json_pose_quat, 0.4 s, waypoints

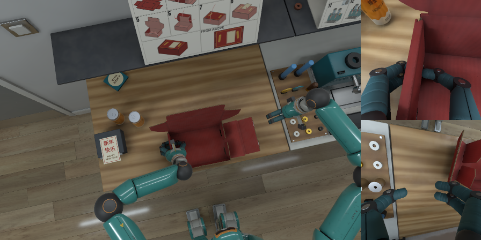R 567 -319 158, -3 21 -98, -14 97 21, 50, tips 0 -34 131, 12 34 132, -12 33 132. L 560 145 17, 57 13 -81, 10 -99 -9, 4, tips 0 9 128, 12 -12 132, -12 -13 129. Base. Camera 449 119 1193, 18 -3 -98, -20 -98 0
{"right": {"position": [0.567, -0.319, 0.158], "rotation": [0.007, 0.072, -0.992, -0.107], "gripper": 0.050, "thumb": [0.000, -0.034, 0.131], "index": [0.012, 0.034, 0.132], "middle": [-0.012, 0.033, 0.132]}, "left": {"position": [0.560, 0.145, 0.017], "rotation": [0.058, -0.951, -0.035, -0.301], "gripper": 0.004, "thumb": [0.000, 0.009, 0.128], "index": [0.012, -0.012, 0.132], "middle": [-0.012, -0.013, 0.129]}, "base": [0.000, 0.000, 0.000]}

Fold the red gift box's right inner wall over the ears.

{"right": {"index": [0.012, 0.033, 0.132], "middle": [-0.012, 0.034, 0.132]}, "left": {"position": [0.564, 0.147, 0.008], "rotation": [0.061, -0.952, -0.032, -0.300], "gripper": 0.000, "thumb": [0.000, -0.006, 0.116], "index": [0.012, 0.006, 0.121], "middle": [-0.012, 0.000, 0.122]}}
